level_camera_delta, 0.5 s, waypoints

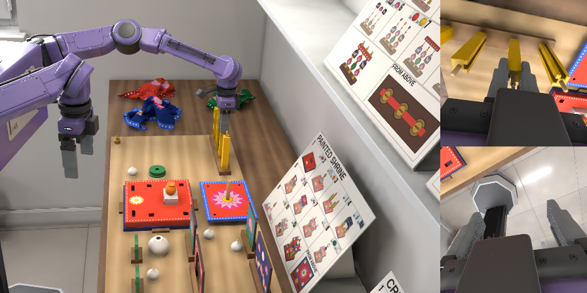R -280 672 1079, 0 100 0, -12 0 -99, 94. L 64 867 1653, 0 100 0, 15 0 -99, 19. Base. Camera 1012, 3 50 87, 100 -6 0

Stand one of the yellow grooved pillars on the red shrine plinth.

R500500500 L499410500500500500481
